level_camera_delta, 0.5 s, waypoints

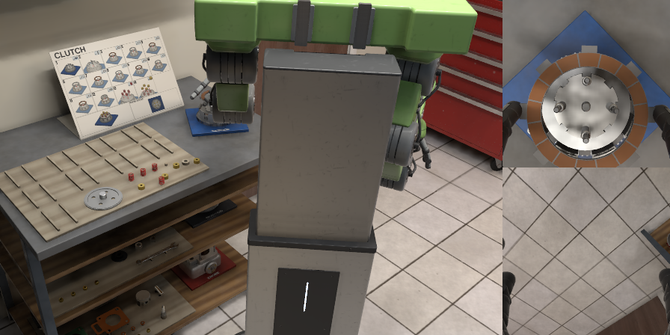R 483 890 1405, 0 100 0, -100 0 6, 126, tips 18 -74 147, 18 74 147, -18 74 147, -18 -74 147. L -109 861 1769, -40 88 25, 53 0 85, 126, tips 18 98 131, 18 -104 128, -18 -64 146, -18 68 145. Base. Camera 976, 2 55 83, 100 -3 0

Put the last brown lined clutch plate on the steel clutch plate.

R500500500 L499540500499499500500t500500500i500499498m500515503r500485503 B500500500
